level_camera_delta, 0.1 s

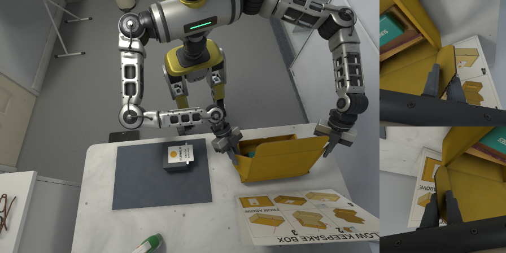R 124 733 168, 42 60 -68, 74 21 63, 13. L 441 729 190, -11 85 -52, 83 -21 -52, 13. Base. Camera 910, -8 91 40, 100 8 0

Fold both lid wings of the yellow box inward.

R511504507496522489499 L489505505495479511499 B500500500
